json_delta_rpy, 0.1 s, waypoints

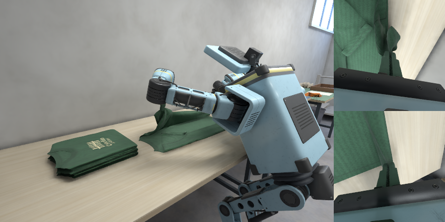R 560 -210 69, 37 -1 -93, 93 0 37, 4. L 549 276 158, 21 -1 -98, 98 -4 21, 3. Base. Camera -356 982 484, 74 -61 -29, -63 -78 2

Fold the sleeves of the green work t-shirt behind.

{"right": {"position": {"x": 23.0, "y": 0.1, "z": 2.7}, "rotation": {"roll": -0.1, "pitch": 6.6, "yaw": 0.0}, "grip": 0.02}, "left": {"position": {"x": 63.4, "y": 1.7, "z": 1.2}, "rotation": {"roll": 1.5, "pitch": 3.1, "yaw": -8.3}}, "base": {"forward": 0.0, "left": -0.1, "turn_left": 0.0}}
